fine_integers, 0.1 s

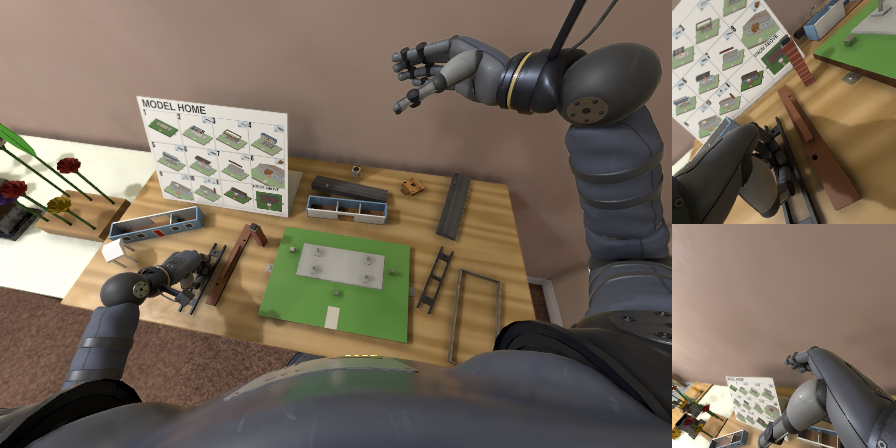R 474 -149 1264, 21 89 -41, 97 -23 1, 96, tips 15 -12 123, 21 106 124, 4 106 125, -13 107 122, -28 104 102. L 397 323 798, 0 0 -100, -94 35 0, 0, tips 18 -35 106, 19 -54 108, 6 -44 70, -10 -40 62, -21 -39 56. Base. Camera 117 -8 1479, 51 -6 -86, -12 -99 0
47372,-14944,126385,-17146,-13595,-11170,9600,1493,-1201,12307,2112,10563,12425,394,10632,12533,-1255,10666,12163,-2815,10435,10224,39724,32317,79774,17906,-25810,15,0,1752,-3514,10593,1873,-5414,10813,629,-4365,6988,-952,-3989,6177,-2051,-3920,5580,0,0,0

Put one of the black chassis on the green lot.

47373,-14939,126387,-17144,-13600,-11176,9600,1492,-1200,12307,2112,10562,12425,393,10631,12533,-1256,10666,12164,-2815,10434,10224,39728,32318,79788,17907,-25810,16,42,1772,-3993,10394,1912,-4915,10515,630,-4365,6688,-952,-3989,5877,-2051,-3920,5380,0,0,0
